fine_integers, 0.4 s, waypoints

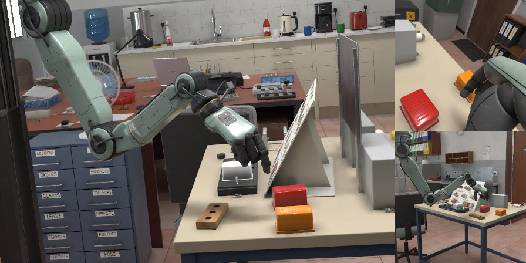R 654 -284 128, 27 19 -94, 56 -83 0, 51, tips 19 8 149, 19 104 150, 8 53 90, -13 49 80. Base. Camera 656 -1916 557, -8 98 -20, 99 7 -9
65417,-28361,12771,-28676,-8775,-4905,5066,1949,841,14882,1922,10370,14990,783,5263,8962,-1346,4854,7994,0,0,0

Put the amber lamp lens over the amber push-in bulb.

69463,-35811,13642,-30009,-2625,-7393,5028,1942,833,14880,1916,10389,14988,783,5254,8963,-1346,4776,7982,1,0,2
